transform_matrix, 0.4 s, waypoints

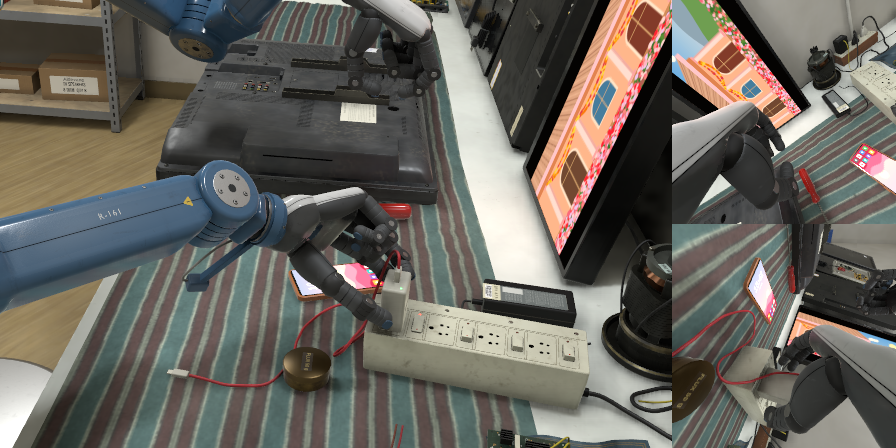R 800 -232 104, 81 -21 -54, 24 97 -2, 80, tips 21 15 176, 34 117 178, 9 117 178, -14 58 93, -31 56 84. L 790 97 253, 0 0 -100, -100 0 0, 11, tips 25 -44 155, 25 -90 157, 9 -62 106, -14 -57 94, -30 -56 84. Camera 733 -1088 699, -1 87 -50, 100 5 6
right matrix: -0.534 0.240 0.811 0.800 0.113 0.970 -0.213 -0.232 -0.838 -0.022 -0.545 0.104; gripper: 0.080; thumb: 0.021 0.015 0.176; index: 0.034 0.117 0.178; middle: 0.009 0.117 0.178; ring: -0.014 0.058 0.093; little: -0.031 0.056 0.084
left matrix: 0.000 -1.000 -0.002 0.790 -1.000 0.000 0.002 0.097 -0.002 0.002 -1.000 0.253; gripper: 0.011; thumb: 0.025 -0.044 0.155; index: 0.025 -0.090 0.157; middle: 0.009 -0.062 0.106; ring: -0.014 -0.057 0.094; little: -0.030 -0.056 0.084

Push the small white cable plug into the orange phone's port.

right matrix: -0.534 0.240 0.811 0.794 0.113 0.970 -0.213 -0.230 -0.838 -0.022 -0.545 0.113; gripper: 0.081; thumb: 0.021 0.016 0.176; index: 0.034 0.116 0.178; middle: 0.008 0.117 0.178; ring: -0.014 0.057 0.093; little: -0.030 0.056 0.084
left matrix: 0.001 -1.000 -0.003 0.790 -1.000 -0.001 0.002 0.097 -0.002 0.003 -1.000 0.253; index: 0.025 -0.089 0.156; middle: 0.008 -0.061 0.106; little: -0.030 -0.056 0.085
